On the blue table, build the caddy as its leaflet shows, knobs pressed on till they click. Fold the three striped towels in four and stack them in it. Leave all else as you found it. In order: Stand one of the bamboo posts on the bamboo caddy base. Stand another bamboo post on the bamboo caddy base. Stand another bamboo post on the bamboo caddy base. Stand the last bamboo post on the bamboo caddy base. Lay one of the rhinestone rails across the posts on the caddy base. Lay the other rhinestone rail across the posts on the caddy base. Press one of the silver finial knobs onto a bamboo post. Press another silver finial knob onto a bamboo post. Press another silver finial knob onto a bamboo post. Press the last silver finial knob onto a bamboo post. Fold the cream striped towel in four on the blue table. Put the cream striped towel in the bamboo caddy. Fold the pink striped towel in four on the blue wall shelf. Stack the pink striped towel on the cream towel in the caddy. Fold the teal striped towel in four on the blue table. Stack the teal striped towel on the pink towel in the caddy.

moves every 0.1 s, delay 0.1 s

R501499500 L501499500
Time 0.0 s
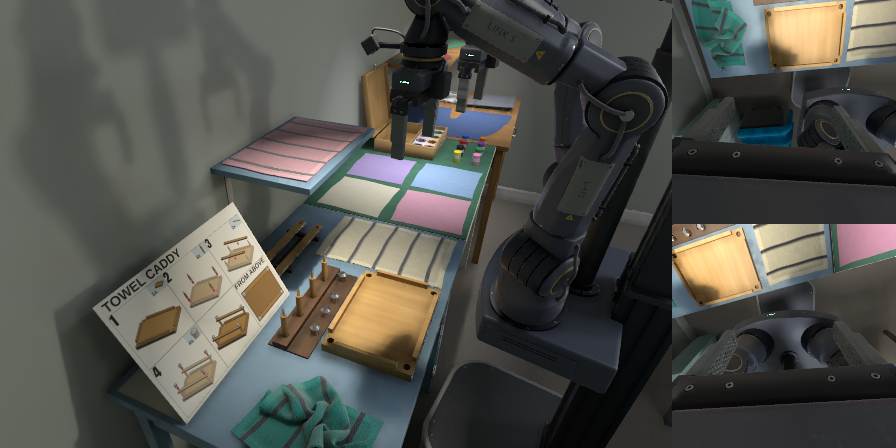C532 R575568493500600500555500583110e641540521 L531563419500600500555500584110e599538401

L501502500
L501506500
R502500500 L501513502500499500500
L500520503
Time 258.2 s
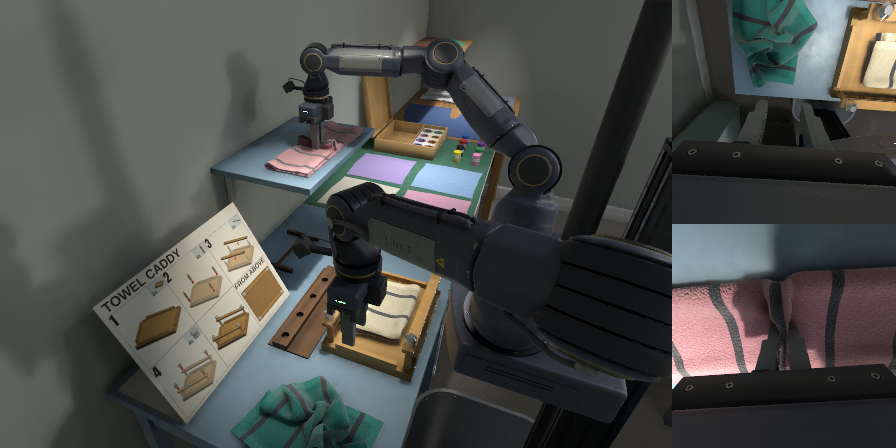C532 R484608526500600500543500590009e562551520 L506627373500600500540500591037e552552312

R502503500500500500495
hold
hold
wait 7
R502499500
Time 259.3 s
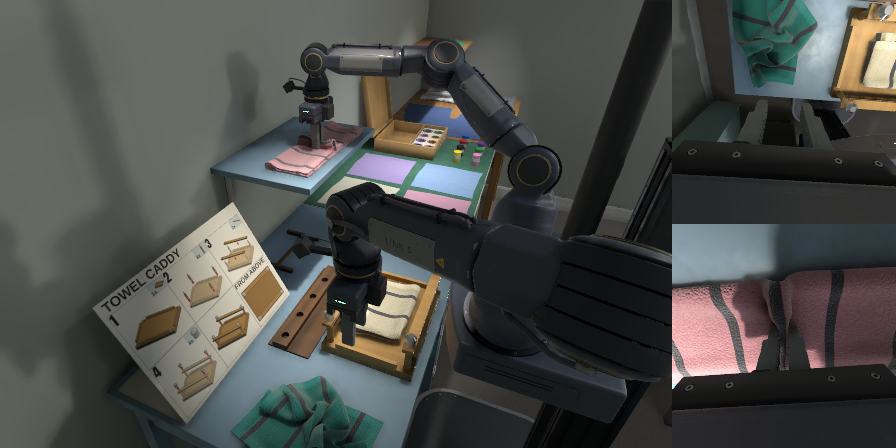C532 R484608525500600500543500590008e563551520 L506627373500600500540500591037e552552312

R502494500
R502486500
R503478500
R503473500
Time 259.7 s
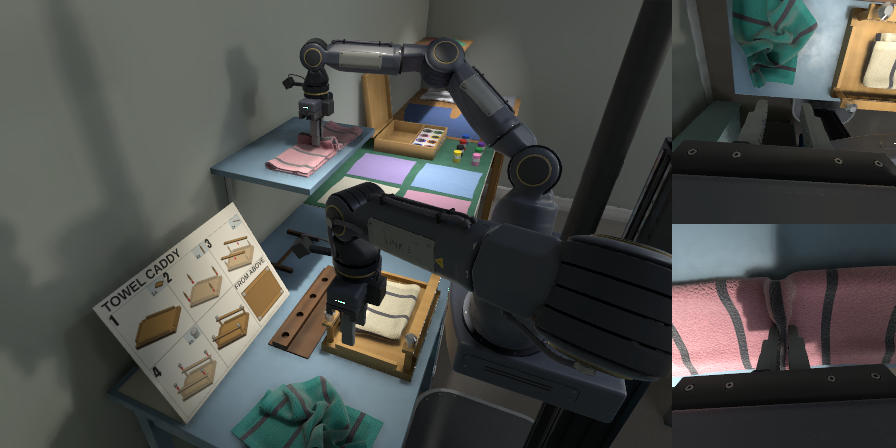C532 R484604525500600500543500590008e563550519 L506627373500600500540500591037e552552312

R503472499
R504473498
R506473498
R508472498
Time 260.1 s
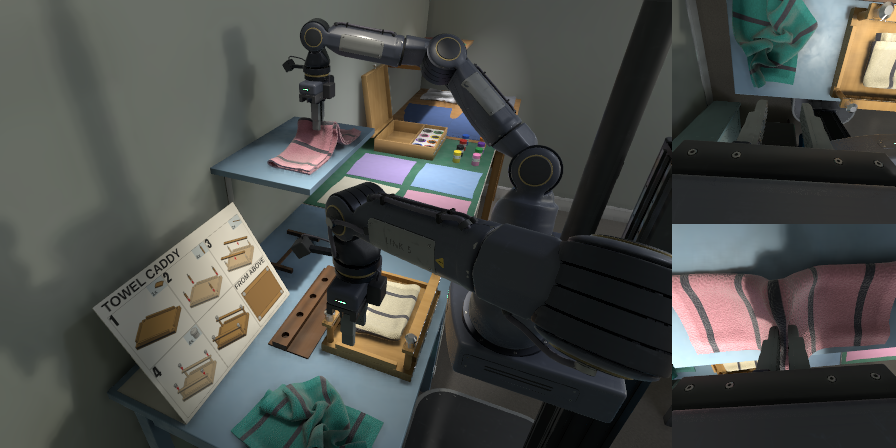C532 R486592525500600500543500590008e562548516 L506627373500600500540500591037e552552312

R509472497
R511471495
R513471495
R514472495
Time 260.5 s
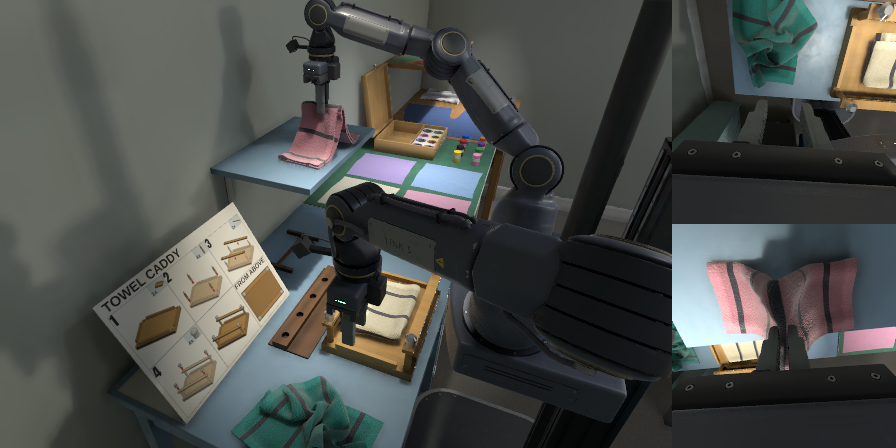C532 R489580523500600500543500590008e563544513 L506627373500600500540500591037e552552312

R515473494e507493498
R518473492
R521473490500499500500
R523477487
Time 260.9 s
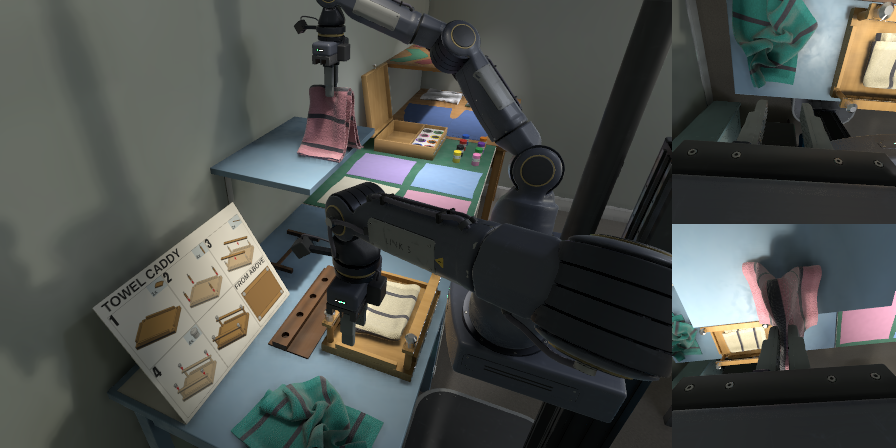C532 R495569521500600500543500590008e567540512 L506627373500600500540500591037e552552312

R524483486
R525491484
R526497482499499500500
R526500478
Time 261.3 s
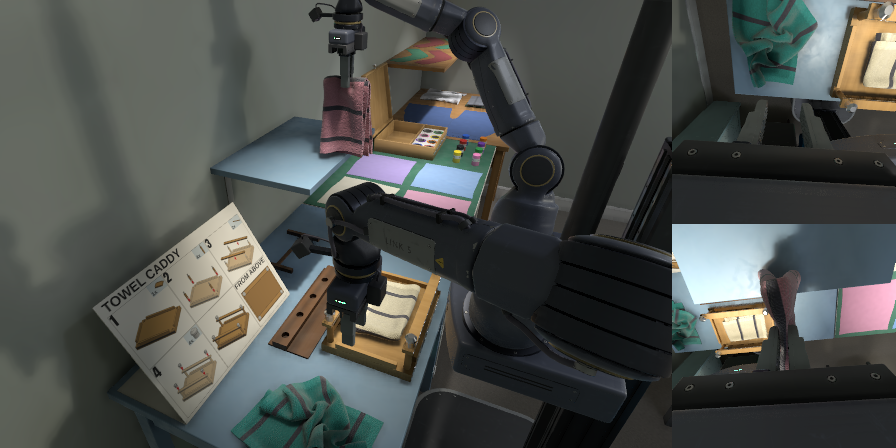C532 R505563514500600501542500591008e577533512 L506627373500600500540500591037e552552312

R527501474
R526502470500499500500
R525502470
R522503470
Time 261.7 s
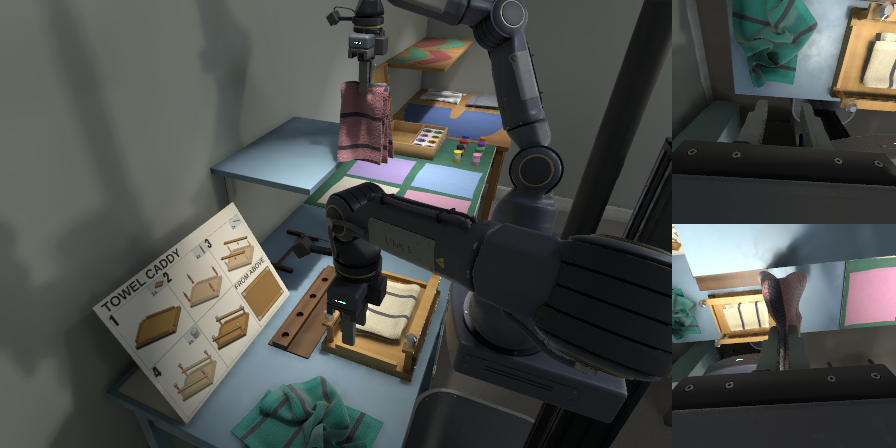C532 R516564502499600500541500591008e590527511 L506627373500600500540500591037e552552312

R519503470
R516507470
R513510469
R512515466
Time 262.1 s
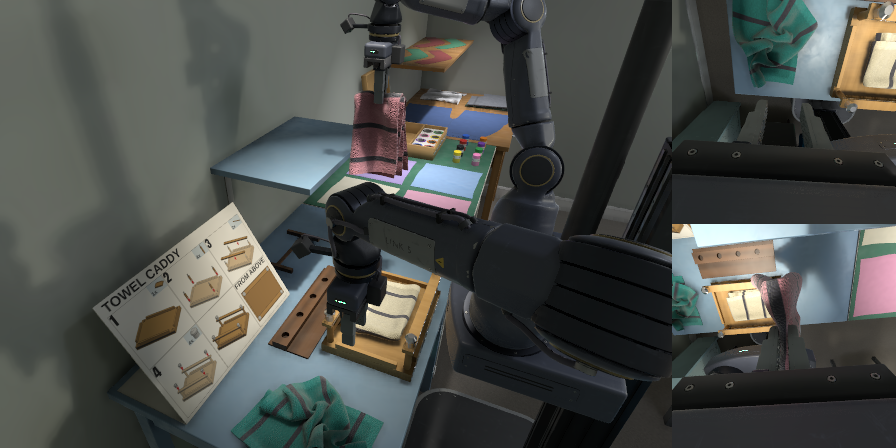C532 R524567490500600500541500591008e598524508 L506627373500600500540500591037e552552312

R510518465e501499498
R509522464
R507525464
R506527463
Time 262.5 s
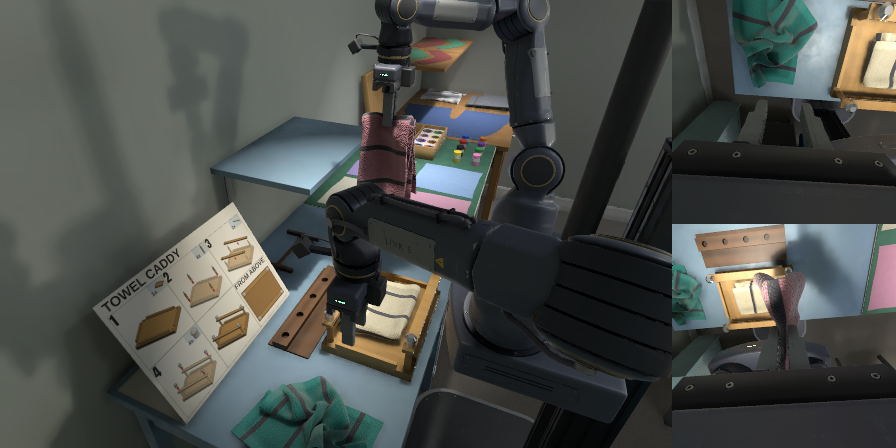C532 R527575474500600500541500591008e599523506 L506627373500600500540500591037e552552312

R504527465
R503526467
R501525469
R499525472
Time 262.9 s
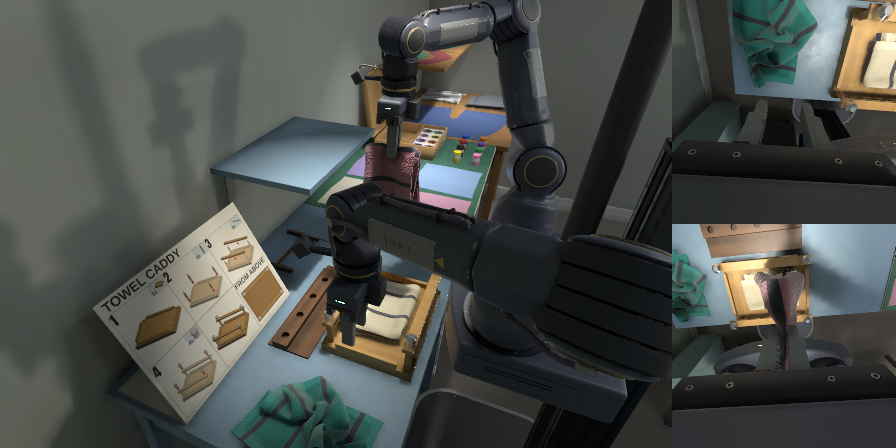C532 R528587459500600500541500591008e594523504 L506627373500600500540500591037e552552312

R498524474
R497525474
R496525474500499500500
R495526474
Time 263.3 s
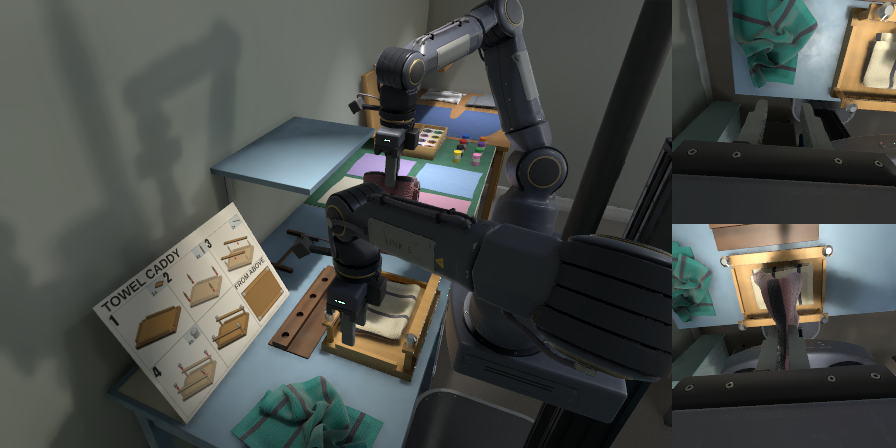C532 R527598448500600500541500591008e584525501 L506627373500600500540500591037e552552312

R495528474e470511490
R495527476
R495526477
R496522480
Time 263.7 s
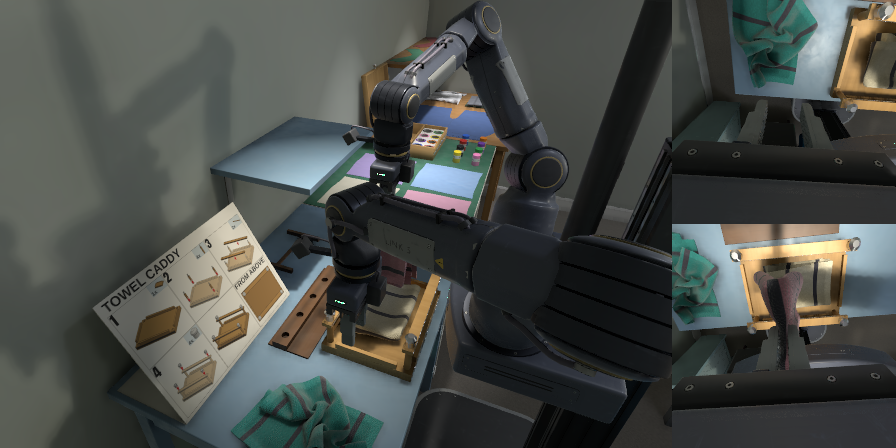C532 R524610437500600500540499592008e572529496 L506627373500600500540500591037e552552312

R497518483
R498513489
R499507493
R500503497
